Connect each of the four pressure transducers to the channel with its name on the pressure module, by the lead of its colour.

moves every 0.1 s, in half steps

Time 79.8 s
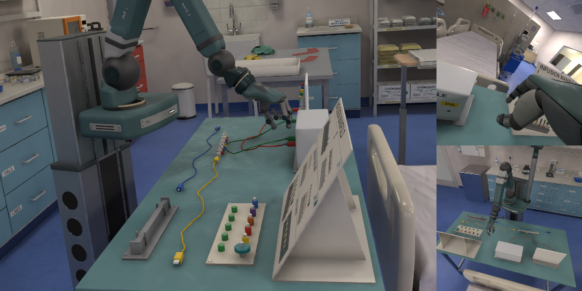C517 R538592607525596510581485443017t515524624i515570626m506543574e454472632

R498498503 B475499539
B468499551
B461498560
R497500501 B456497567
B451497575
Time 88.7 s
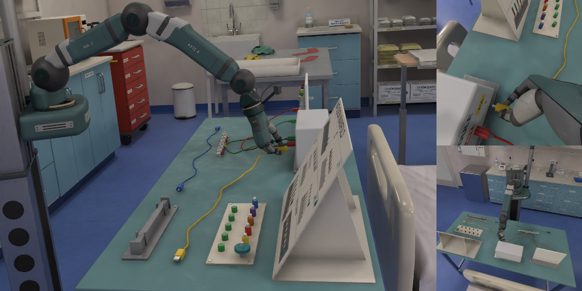C517 R539618633557569545475567430003t516533624i516558625m507545563e441515646

Ri502488496
hold
hold
hold
hold
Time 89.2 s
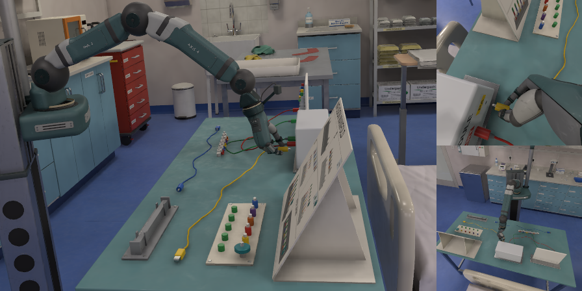C517 R539618633557569545475567430004t517533624i516558626m507546562e441515646

R507502500501502503500
R513504498501502505500
R515504498t500512497m500500501
R516500496
R513500498
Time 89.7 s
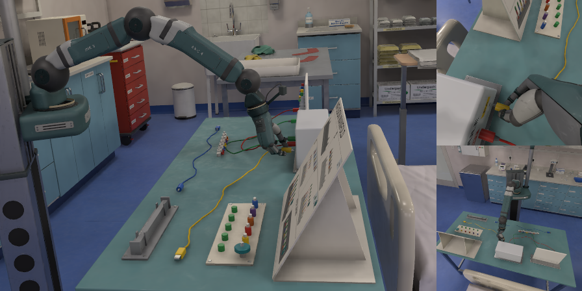C517 R542619633555570545473567431004t517533624i516558626m507546562e443519646

R511500497
R508500498
R508498498
R510498499t502515495i503484494
R512500500t503517494i503481493
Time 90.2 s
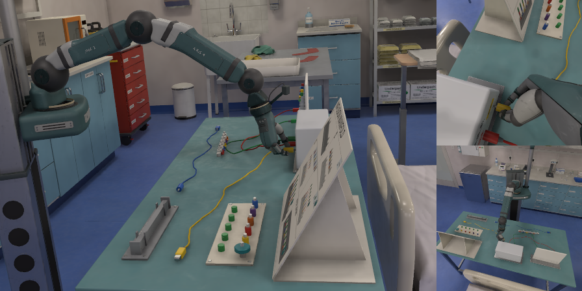C517 R544618632555570546473567431004t514533624i516559626m507546563e444521645

R512500500t504520492i504479491
R512498500t506522491i505476489
Rt506524490i505473487
Rt507525490i504472487
hold
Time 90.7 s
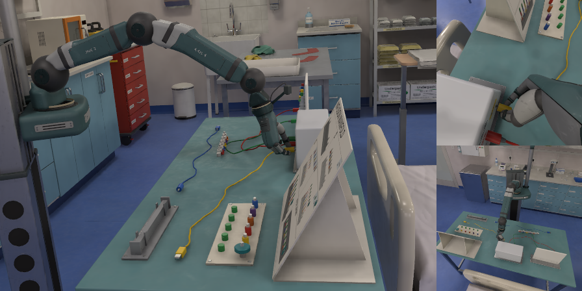C517 R545618632555570546473567431002t513535623i516558625m507546563e444522645

Rt508525489i505473487
hold
R506500501t509530486i507469484
R513498501t509533484i507466481
R519498500t509533483i507465480
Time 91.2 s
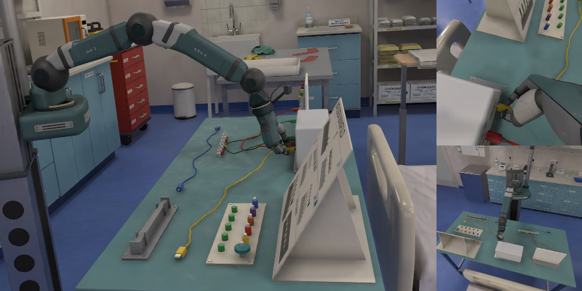C517 R545618632555570546472567431002t513535623i516558625m507546563e444522645

R526496499t510533483i508465480
R528496500
R522498502t508532484
hold
hold
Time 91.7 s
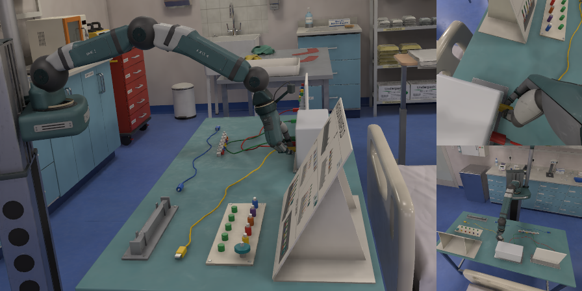C517 R547617632555570546472567431001t510537622i516559626m507546563e445525645

hold
R502504504t505517494i504480492
R491506504t501500500i500499500
R491506504t500498500i499502500
R492500502t499497500i499504500
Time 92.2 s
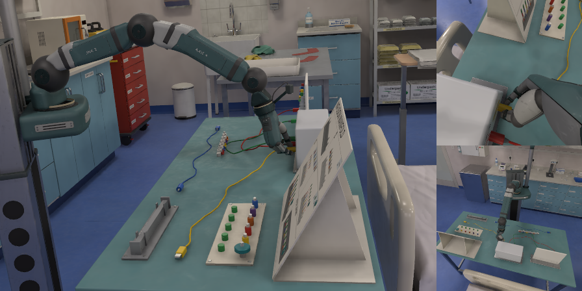C517 R546618632556570545473567431004t512534623i516561626m507546563e445523645

R476484490498496499500t500491500i499510499m500500502
R459470475495488497500t502489501i499510499m500498506
R444470469487472494500t503492501i499507499m500499504
R437484473479454492500t503497501i500502500m500498508
R433494476473442491500i500499500m499500506
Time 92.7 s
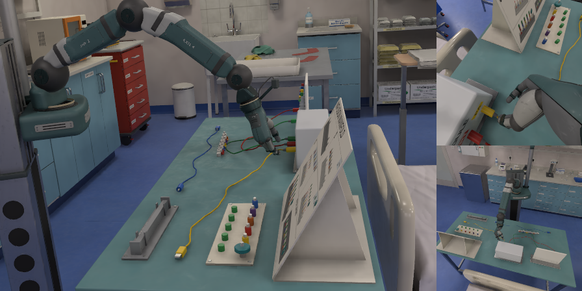C517 R535613627549572549490561421018t514524624i515571625m507544568e438510643

R432496477467436492500
R431498479465436493500m500500502
R431500482462436493500m500500502
R431500482458436496500
R430500484457436497500
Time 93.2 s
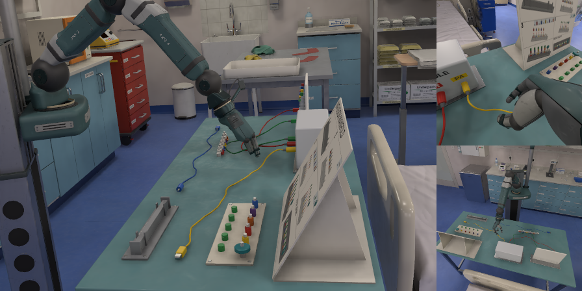C517 R518613622529584547537535414017t514525624i515570625m506543574e429497640

R430500484454438498500
R429500485453438500500
R428500487451440500500
R428500487450442502500
R428502487447442503500
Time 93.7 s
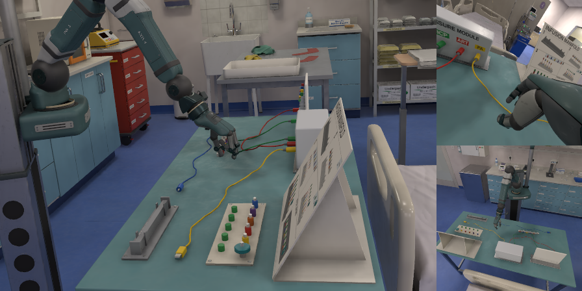C517 R499614617511598518580502440017t514525624i515570625m506544574e420489639

R430502488444442504500
R428502487443444505500
R426504488442448507500
R426506488441450509500
R426508488440452510500
